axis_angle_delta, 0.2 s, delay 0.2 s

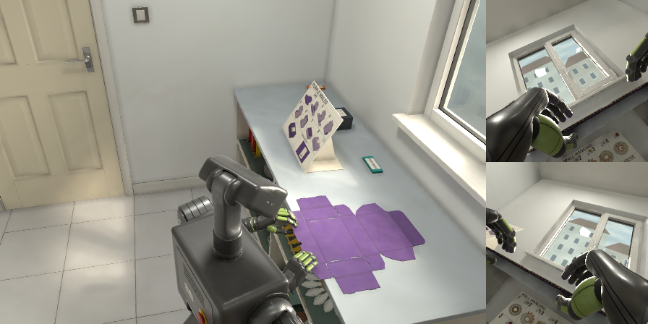R 425 185 766, 91 26 -31, 30 8 95, 28, tips 15 25 124, 21 68 125, 4 68 125, -13 69 122, -28 70 109. L 477 350 765, 76 -57 -31, -26 18 -95, 28, tips 15 -25 124, 21 -68 125, 4 -68 125, -13 -68 122, -28 -70 109. Base. Camera -291 -612 1905, 41 72 -56, 87 -49 1

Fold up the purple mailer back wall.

right position: -3.8 1.1 2.7; rotation: -0.13 0.99 0.00 2.3; gripper: 3.6; thumb: 0.0 -0.4 0.0; index: 0.0 0.4 0.0; middle: 0.0 0.4 0.0; ring: 0.0 0.4 0.0; little: 0.0 0.5 0.0
left position: -3.7 1.2 2.6; rotation: 0.73 0.69 0.00 2.5; gripper: 3.4; thumb: 0.0 0.3 0.0; index: 0.0 -0.3 0.0; middle: 0.0 -0.2 0.0; ring: 0.0 -0.3 0.0; little: 0.0 -0.3 0.0
base: 0.0 0.0 0.0
